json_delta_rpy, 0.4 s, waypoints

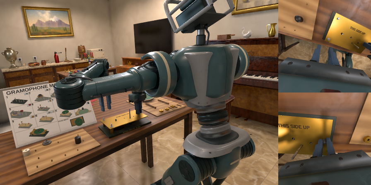R 353 154 862, 0 -1 -100, 41 -91 1, 14. L 271 371 964, 0 0 -100, 26 -97 0, 25. Base. Camera -541 581 1272, 86 -42 -28, -46 -89 -6

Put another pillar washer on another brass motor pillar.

{"right": {"position": {"x": -0.3, "y": 1.0, "z": 0.0}, "rotation": {"roll": 0.0, "pitch": 0.0, "yaw": -0.1}, "grip": 0.23}, "left": {"position": {"x": 0.2, "y": 0.2, "z": -0.2}}, "base": {"forward": -0.1, "left": 0.2, "turn_left": 0.0}}
